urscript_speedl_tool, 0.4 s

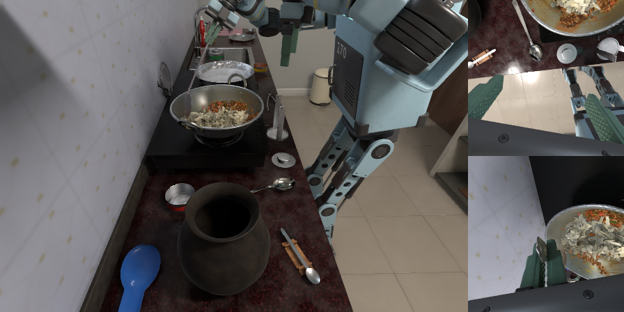R -93 249 981, -51 79 -34, 83 56 4, 5. L 143 211 692, 0 100 -1, 33 1 94, 108. Base. Camera 1453, -1 62 78, 100 1 0

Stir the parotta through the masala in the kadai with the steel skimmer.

speedl(in_tool([0.020, 0.065, 0.044, -0.09, 0.03, 0.06]), a=5) # right
rq_move(255) # right
speedl(in_tool([0.000, 0.000, 0.000, 0.00, 0.00, 0.00]), a=5) # left
rq_move(5) # left
set_base([0.000, 0.000, 0.000])
